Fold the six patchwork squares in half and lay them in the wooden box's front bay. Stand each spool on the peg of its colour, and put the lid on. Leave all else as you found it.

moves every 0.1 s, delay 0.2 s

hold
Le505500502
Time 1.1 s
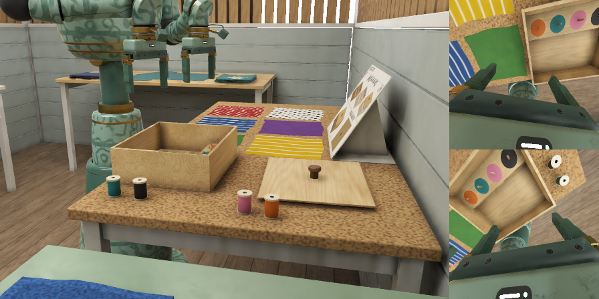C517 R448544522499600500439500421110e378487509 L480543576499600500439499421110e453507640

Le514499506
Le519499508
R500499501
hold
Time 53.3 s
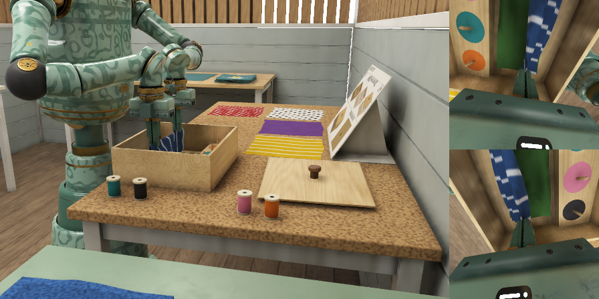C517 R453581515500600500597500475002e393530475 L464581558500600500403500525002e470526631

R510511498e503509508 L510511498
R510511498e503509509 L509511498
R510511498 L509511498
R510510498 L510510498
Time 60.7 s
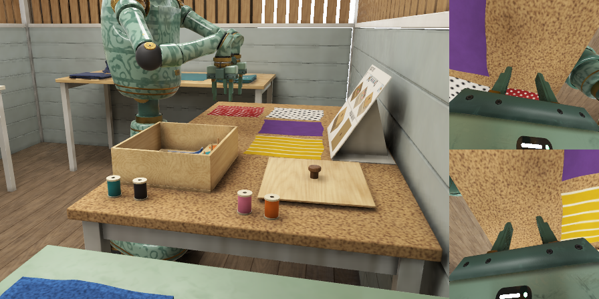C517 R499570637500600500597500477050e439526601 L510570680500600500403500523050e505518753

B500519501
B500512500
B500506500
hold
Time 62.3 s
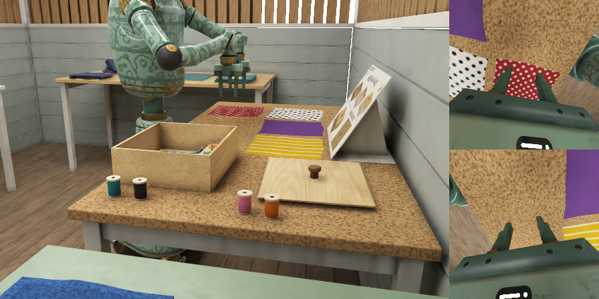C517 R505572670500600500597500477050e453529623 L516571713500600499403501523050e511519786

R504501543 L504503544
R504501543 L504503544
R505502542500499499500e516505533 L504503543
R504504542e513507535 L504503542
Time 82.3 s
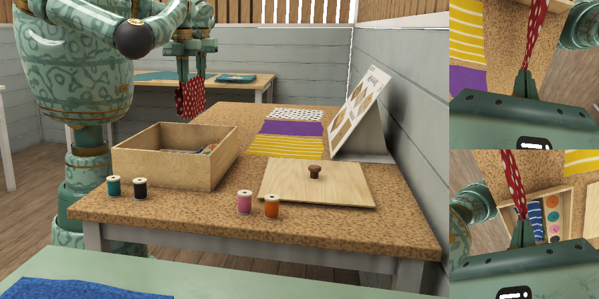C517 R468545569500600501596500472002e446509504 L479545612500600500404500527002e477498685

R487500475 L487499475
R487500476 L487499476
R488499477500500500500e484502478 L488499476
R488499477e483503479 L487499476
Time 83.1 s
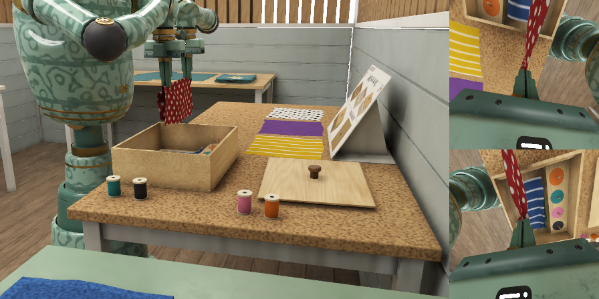C517 R457545549500600500596500473002e433509485 L469545592500600501404500526002e485497663

R487500476500499500500 L487499476
R488500476 L487499476499499500500
R488499477e477500483 L488499476
R488499477e476501484 L488499476
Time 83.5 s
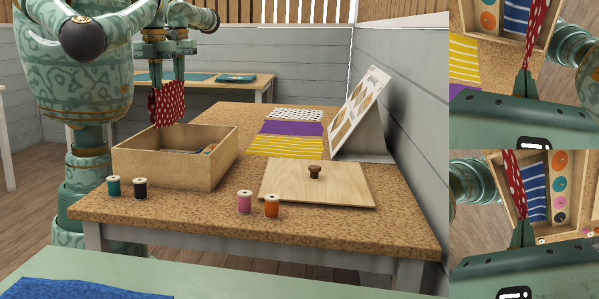C517 R452545538501600501597500474002e424509476 L463545582500600501404500526002e486497651

R488499476e474499484 L487499476
R487500475e472497484 L486499475
R487501475e471497485 L487500476
R488503477e471499487 L488503477
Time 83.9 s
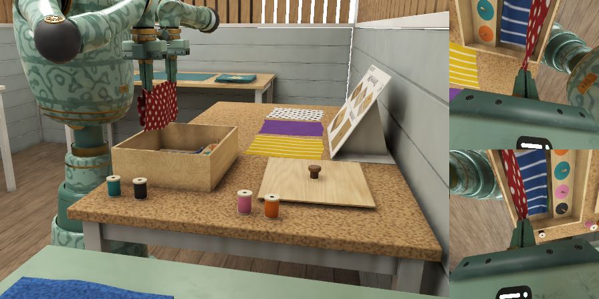C517 R447544529501600501597500474002e414509469 L458544572500600500403500526002e485496640

R489507480 L489507480
R491515486 L491515486
R493522492 L493522492e493521493
R496526497 L496526498e492526498
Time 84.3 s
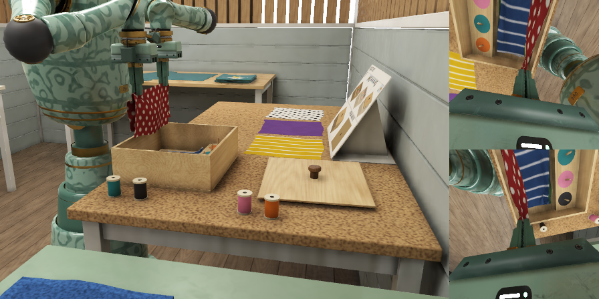C517 R441547520500600501597500474002e401508463 L453547562500600500403500526002e483497629

R497526500499500500500 L497527501500500500500
R496526502 L496527502
R494526502 L494526502
R494523502 L494522501
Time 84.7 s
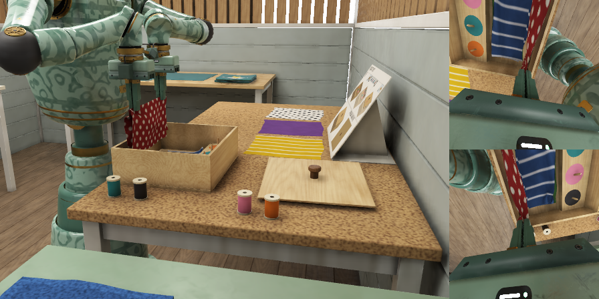C517 R440557518500600500597500474002e394514464 L451558561500600500403500525002e480506628

R494519502e488513505 L494519501
R496513501 L496514501
R497509501 L497509501
L498504501
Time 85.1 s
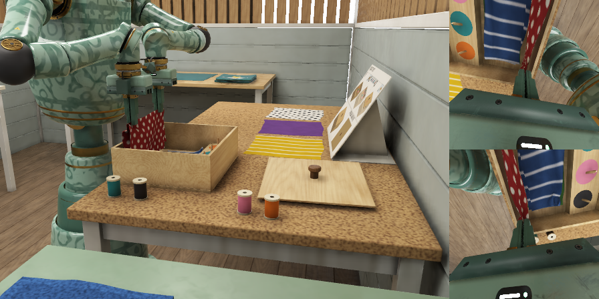C517 R437567519500600500597500475002e390520466 L449567562500600500403500526002e477513629

hold
hold
hold
hold
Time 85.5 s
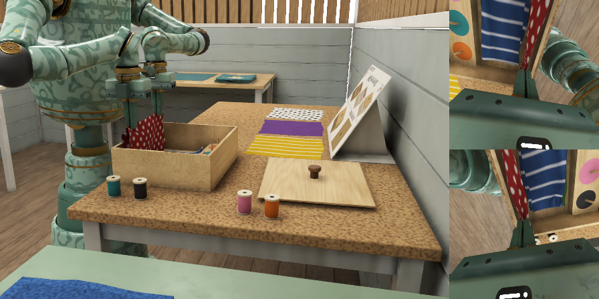C517 R437568519500600500597500474002e388521467 L448568562500600500403500525002e476515629

R500500500
hold
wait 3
R502501500 L502501500
R504503499 L505503499
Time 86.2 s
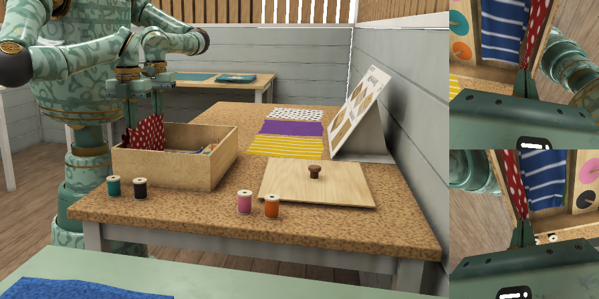C517 R437568519500600500597500474002e388521467 L448568562500600500403500525002e477515629

R508505499 L508506499
R511507498501499500500 L511507498
R512508498 L512508498
R511508498 L512508498
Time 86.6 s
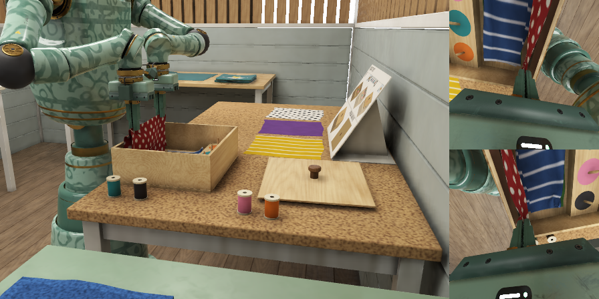C517 R439570519500600500597500474002e389522467 L451570562500600500403500525002e476516629

R511508498 L511508498e496509503
R511508498 L511508498
R511508497 L511509498
R512508497 L511509498
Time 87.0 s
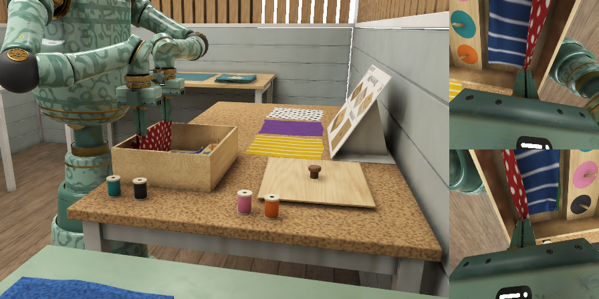C517 R444574517500600501597501475002e391525469 L455574560500600500403500525002e475518630

R512509498 L511509497
R511509498 L511509497
R511509498 L511509498
R511508498 L511509498
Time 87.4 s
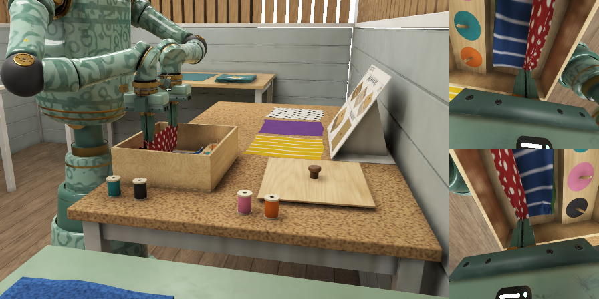C517 R449578516500600501597501475002e392527471 L460578559500600500403500525002e474521631

R511508497 L511509498
R510509498e503509507 L511509498
R510509498 L510509498
R510510498 L510509497
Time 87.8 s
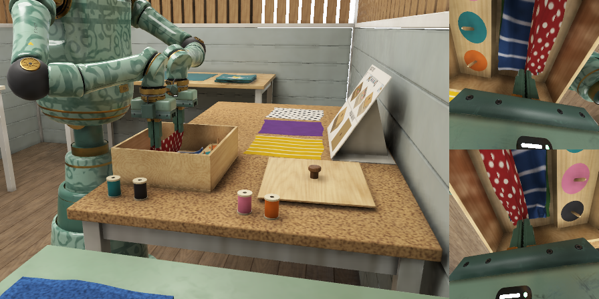C517 R454581515500600501597500475002e394530474 L465582558500600500403500525002e473522630

R511509497 L510509497
R510510498 L510510498
R510509498 L510510498
R510510498 L510510498
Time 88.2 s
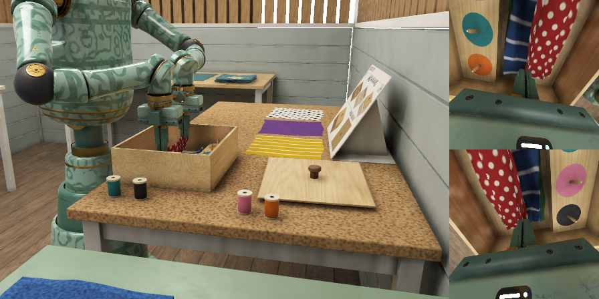C517 R458586514500600501597501475002e396533476 L469586557500600500403500525002e472524629

R510510498 L509510498
R510510498 L510510498
R509510498 L509510498
R509510498 L509511498
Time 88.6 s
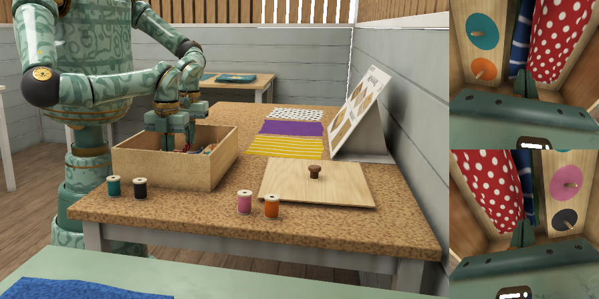C517 R462590513500600501597501475002e398535479 L474590556500600500403500525002e470525628

R508509498 L508510498
R507508499 L506508499
R504506499 L504505499
R502504499 L503503499
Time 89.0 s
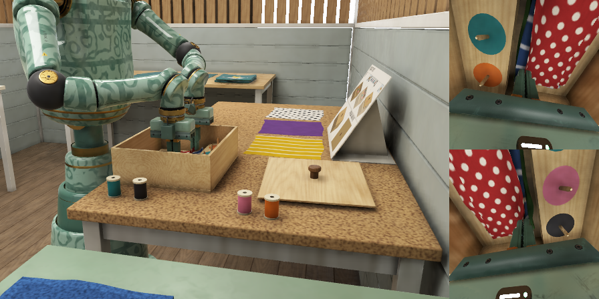C517 R466595512500600501597500475002e400536482 L477595555500600500403500525002e469527626

R501501500
L500500500
hold
hold
hold
